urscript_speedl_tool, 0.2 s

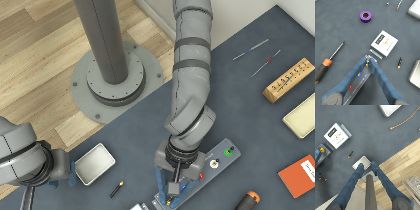R -208 664 92, 0 100 0, -99 0 -15, 22. L 27 751 57, -13 85 -51, -92 9 37, 6. Camera 821, 0 93 37, 100 0 0

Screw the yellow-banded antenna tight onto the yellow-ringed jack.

speedl(in_tool([0.000, 0.000, 0.000, 0.00, 0.00, 0.00]), a=5) # right
rq_move(211) # right
speedl(in_tool([0.001, 0.001, -0.004, -0.15, 0.19, 0.85]), a=5) # left
rq_move(210) # left
